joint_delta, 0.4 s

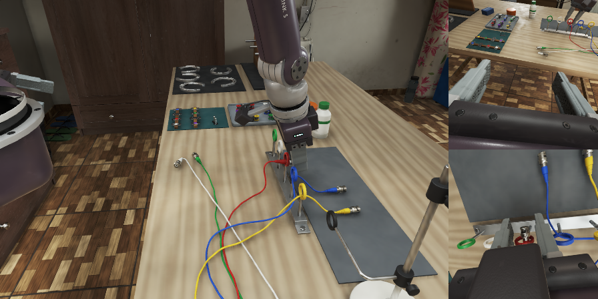R joints 14 50 26 82 2 3 34, 535 -307 73, 31 -8 -95, -74 -65 -19, 35. L joints 64 47 41 122 -92 -68 142, 302 210 175, 73 -60 -32, -66 -74 -11, 94. Torso joints 774. Camera 1 -507 423, 70 51 -51, 58 -81 -1

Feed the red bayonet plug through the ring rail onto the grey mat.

R498498500504493498509500
